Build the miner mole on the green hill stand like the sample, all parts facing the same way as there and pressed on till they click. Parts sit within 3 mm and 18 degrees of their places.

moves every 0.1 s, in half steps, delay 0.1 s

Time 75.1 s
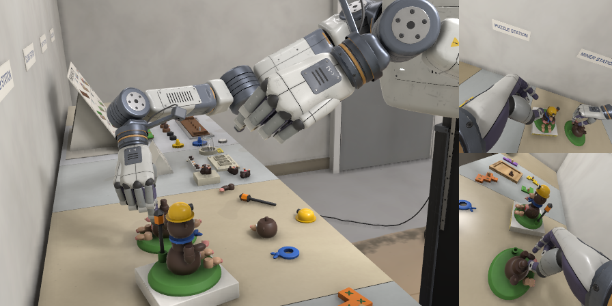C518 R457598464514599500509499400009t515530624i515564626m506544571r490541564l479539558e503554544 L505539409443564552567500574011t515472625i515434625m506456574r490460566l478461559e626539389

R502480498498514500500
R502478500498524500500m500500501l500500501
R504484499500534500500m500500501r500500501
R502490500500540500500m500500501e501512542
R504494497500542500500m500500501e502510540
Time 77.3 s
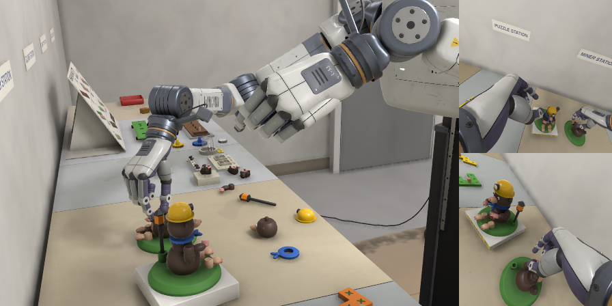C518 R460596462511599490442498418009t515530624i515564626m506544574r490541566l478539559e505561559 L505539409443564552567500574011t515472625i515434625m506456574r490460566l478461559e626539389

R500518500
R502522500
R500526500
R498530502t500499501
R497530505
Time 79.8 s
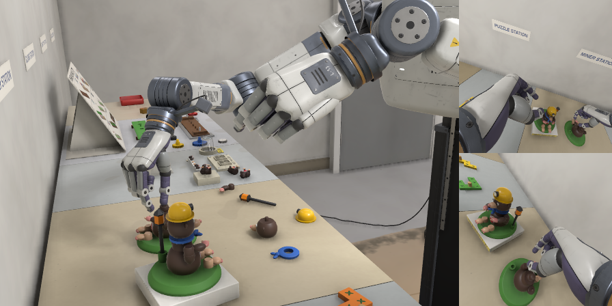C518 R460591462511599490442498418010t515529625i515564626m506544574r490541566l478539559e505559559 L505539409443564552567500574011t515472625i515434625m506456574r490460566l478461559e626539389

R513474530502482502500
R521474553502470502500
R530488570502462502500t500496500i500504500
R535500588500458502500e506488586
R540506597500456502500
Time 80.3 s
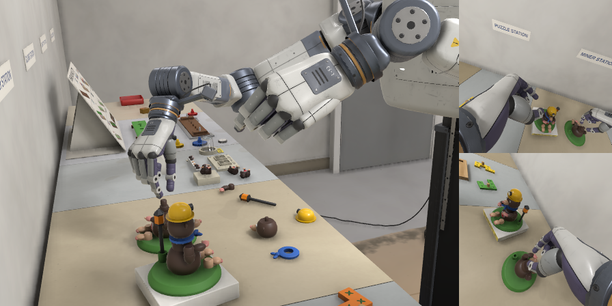C518 R463587471511599493457499410011t515528625i515565626m506544574r490541566l478539559e504558568 L505539409443564552567500574011t515472625i515434625m506456574r490460566l478461559e626539389

R541510605502456502500
R544514608502456502500
R546516610502456502500
R547518612500456500500
R547520612500456500500
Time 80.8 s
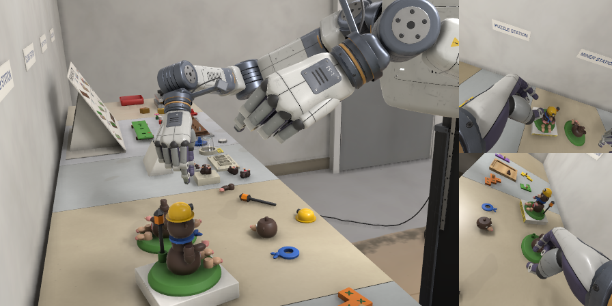C518 R473589496510600498492499400016t515525625i515568626m506544574r490541566l478539559e509554590 L505539409443564552567500574011t515472625i515434625m506456574r490460566l478461559e626539389

R544522608500456502500
R543522604500456502500
R540522597500456502500
R536524587500456502500
R533526576500458502500
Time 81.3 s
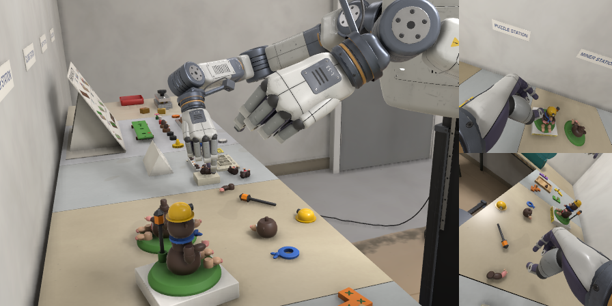C518 R483594519508600501525499403016t515525625i515568626m506544574r490541566l478539559e517546609 L505539409443564552567500574011t515472625i515434625m506456574r490460566l478461559e626539389

R523528557500464500500
R517530540502470500500
R509522521502482500500
R505512507
hold
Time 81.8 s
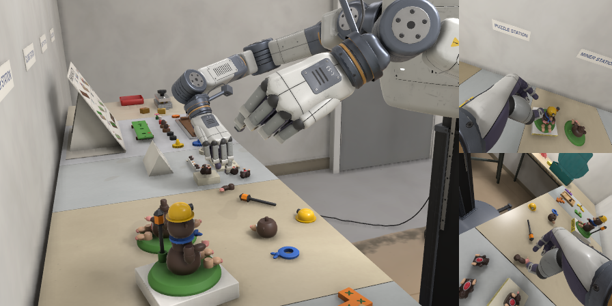C518 R489601535506600503554500416016t515525625i515568626m506544574r490541566l478539559e520542614 L505539409443564552567500574011t515472625i515434625m506456574r490460566l478461559e626539389

R500500500500500500500
hold
hold
R498516500
R500530500
R500542500
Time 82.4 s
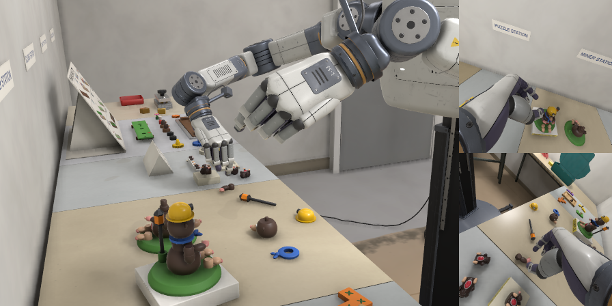C518 R489603535506600504554500416016t515525625i515568626m506544574r490541566l478539559e520542614 L505539409443564552567500574011t515472625i515434625m506456574r490460566l478461559e626539389

R500542500
R500538500
R502532502
R502524502
R502518500
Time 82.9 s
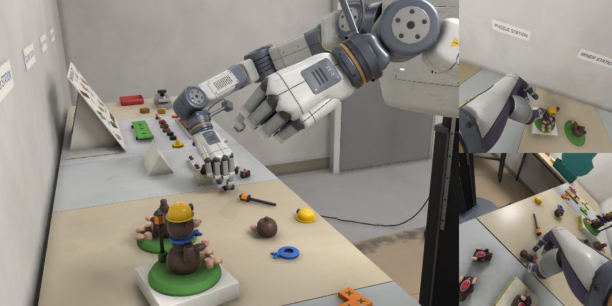C518 R490611535506600504554500416016t515525625i515568626m506544574r490541566l478539559e520547613 L505539409443564552567500574011t515472625i515434625m506456574r490460566l478461559e626539389

R500510500
hold
hold
Rt500507500i500494500
hold
Rt500507500i500493500
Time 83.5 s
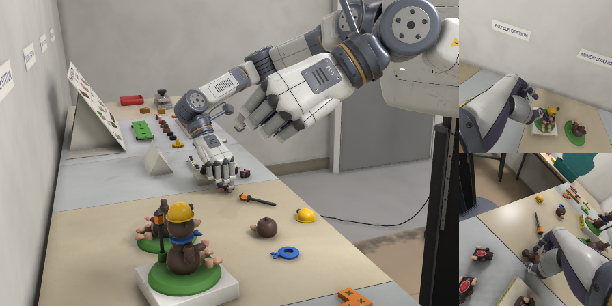C518 R490613535506600503554500416015t515526625i515568626m506544574r490541566l478539559e521548613 L505539409443564552567500574011t515472625i515434625m506456574r490460566l478461559e626539389

Rt500506500i501493500
Rt500505500i501493500
Rt500505499i501492499
Rt500502499i500495499
Rt500507498i501492497m500500499r500500499l500500499
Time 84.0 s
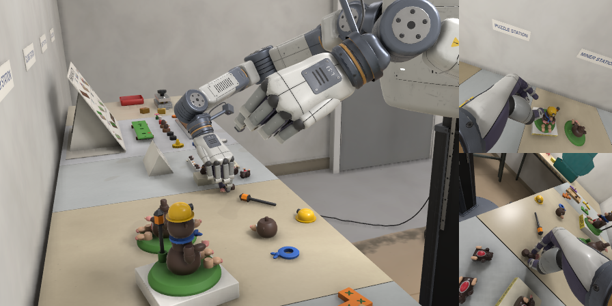C518 R490613535506600503554500416003t515534625i516560627m506544574r490541566l478539559e521548613 L505539409443564552567500574011t515472625i515434625m506456574r490460566l478461559e626539389

Rt501510497i502490496m500500497r500500497l501500497
Rt501509497i502492497
R500498500t501506498i501495498m500500497r500500497
R500488500t500505499i500495499m500500497r500500497l500501498
R500476500m500500497
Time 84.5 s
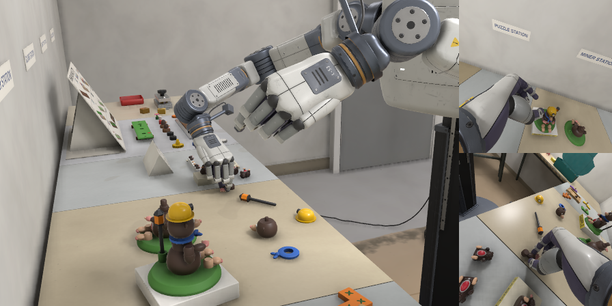C518 R490613535506600504554500416001t515535624i516558626m506544571r490540563l479539556e521548613 L505539409443564552567500574011t515472625i515434625m506456574r490460566l478461559e626539389

R500468500r500501498
R500466498
R500466498
R500466500
R500478500
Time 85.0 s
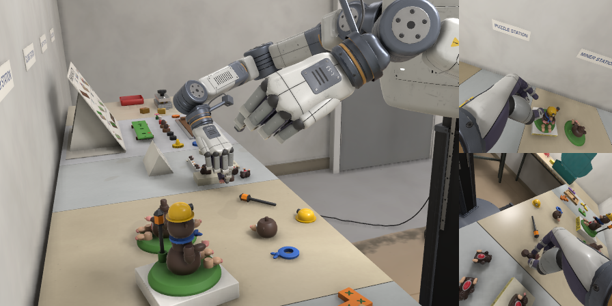C518 R490606535506600504554500416002t515534625i516559626m506544568r490541560l479540555e520545614 L505539409443564552567500574011t515472625i515434625m506456574r490460566l478461559e626539389

R500490500
hold
hold
R490488487500504500500
R479478471498510502500e487506484
R465472449499516504500e481518469
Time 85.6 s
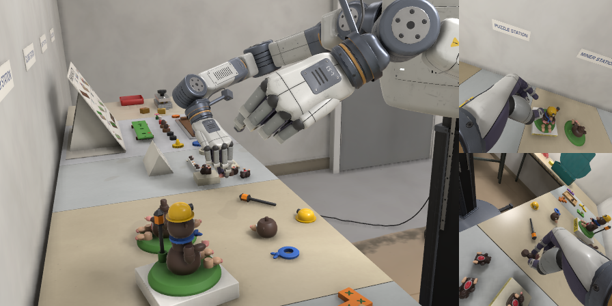C518 R489603534506600504553500415002t515534625i516558626m506544568r490541560l479540555e520544614 L505539409443564552567500574011t515472625i515434625m506456574r490460566l478461559e626539389

R455478434499518504500e474530454
R444480420497520505500
R439482413497520507500
R439482409497520507500
R438484407499520506500t501506498i501494498
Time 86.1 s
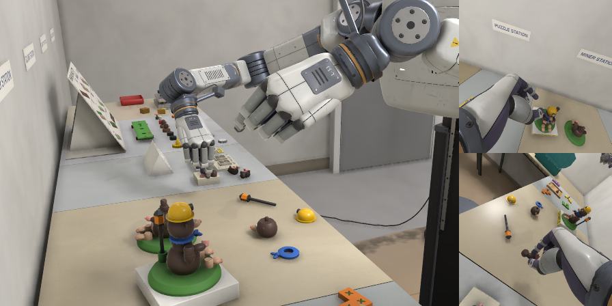C518 R478597518503600501540500408002t515534625i516558626m506544568r490541560l479540555e514551602 L505539409443564552567500574011t515472625i515434625m506456574r490460566l478461559e626539389

R438486407499520506500t501507498i501493498m500500499l500500499
R438488407499520506500t501508497m500500498r499501498
R443490408499520506500t501509497i501492497m500500497l500501498
R447492409499520506500t501510497i501491497m500500497r500501497
R456496418499518506500m500500497l500501498
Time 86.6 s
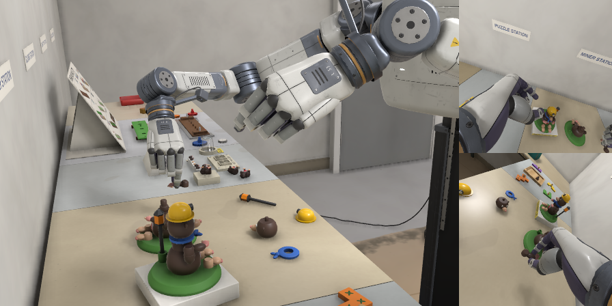C518 R463594496499600500524500403001t515535624i516558626m507544567r490542559l478540554e506556580 L505539409443564552567500574011t515472625i515434625m506456574r490460566l478461559e626539389

R466502429497518507500m500501498r500501498
R481508444499514504500t501509497m500501498
R491510459499508504500
R498508476t501506498i501493498
Rt501504499i501495498m500499502r500499501l501500501
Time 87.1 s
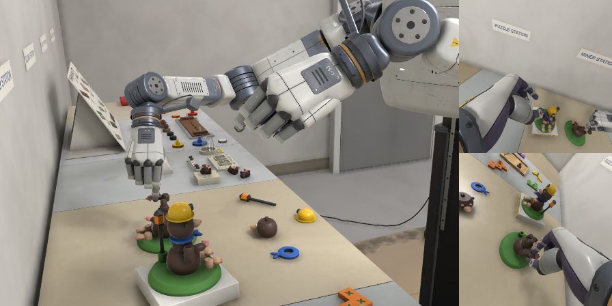C518 R456594479495600500512500401001t515535624i516558626m507545563r490543557l478541552e503556565 L505539409443564552567500574011t515472625i515434625m506456574r490460566l478461559e626539389

Rm500499503r500499502l501499502
Rm500499504r500499503
Rl500499502
hold
hold
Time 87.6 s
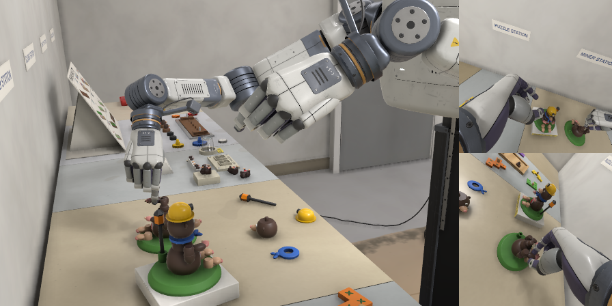C518 R456595478495600500512500401002t516534624i516558625m507544566r490542559l479541553e503556564 L505539409443564552567500574011t515472625i515434625m506456574r490460566l478461559e626539389

R498502500
R498506502498500502500
R498508502
R500508502
R500506498
R499506496
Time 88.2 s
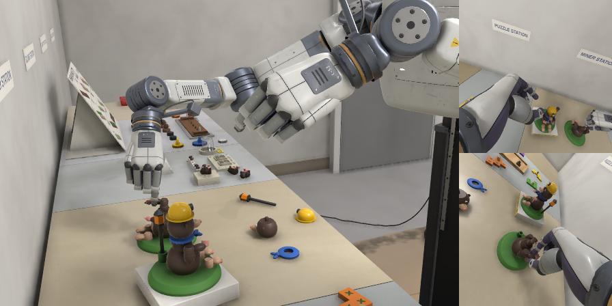C518 R455596478494600499512500401002t516534624i516558625m507544567r490542560l478540554e504557565 L505539409443564552567500574011t515472625i515434625m506456574r490460566l478461559e626539389

hold
R500502500
R501502504
hold
R500502502
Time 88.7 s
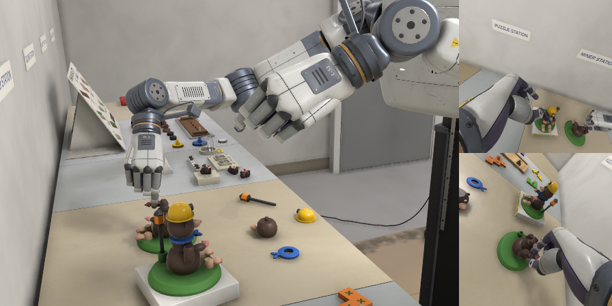C518 R455597478494600499512500401002t516534624i516558625m507544567r490542560l478540554e504557564 L505539409443564552567500574011t515472625i515434625m506456574r490460566l478461559e626539389

R500502498
R499504496
hold
hold
R500502502
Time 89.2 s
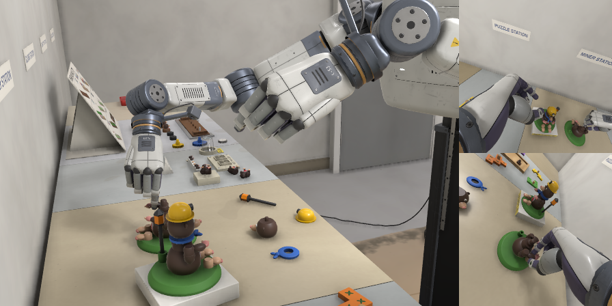C518 R455598478494600499512500401002t516534624i516558625m507544567r490542560l478540554e504558564 L505539409443564552567500574011t515472625i515434625m506456574r490460566l478461559e626539389

R500504502
hold
R500502500
hold
hold
